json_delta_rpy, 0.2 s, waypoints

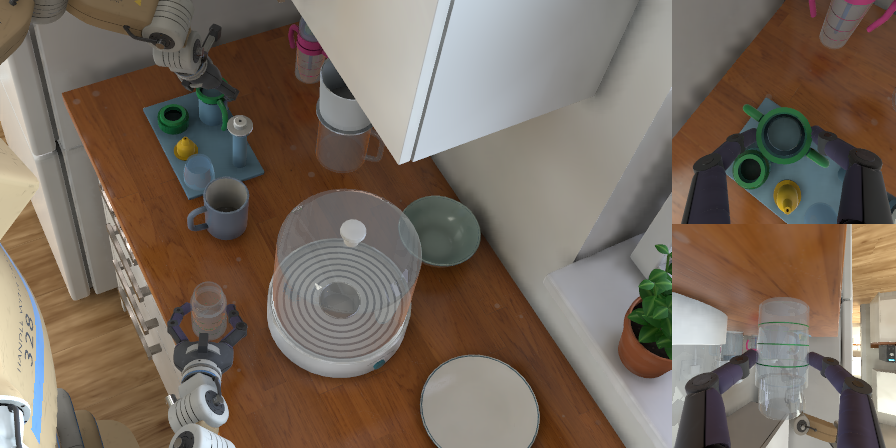R 396 38 70, 33 87 -38, -93 36 0, 54, tips 0 -38 146, 0 33 147. L 545 477 89, 34 31 -89, 67 -74 0, 55, tips 0 36 146, 0 -35 146. Base. Camera 181 -718 1537, 27 48 -83, 93 -37 9

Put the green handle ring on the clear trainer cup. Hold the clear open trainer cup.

{"right": {"position": {"x": -0.1, "y": 53.9, "z": 30.0}, "rotation": {"roll": 0.1, "pitch": 0.3, "yaw": -4.9}, "grip": 0.30, "thumb": {"thumb_x": 0.0, "thumb_y": 19.1, "thumb_z": -4.1}, "index": {"index_x": 0.0, "index_y": -26.0, "index_z": -7.0}}, "left": {"position": {"x": -20.4, "y": -24.2, "z": 70.0}, "rotation": {"roll": -0.3, "pitch": 0.2, "yaw": 0.4}, "grip": 0.32, "thumb": {"thumb_x": 0.0, "thumb_y": -17.7, "thumb_z": -3.9}, "index": {"index_x": 0.0, "index_y": 26.0, "index_z": -7.0}}, "base": {"forward": 0.3, "left": 0.0, "turn_left": 0.0}}
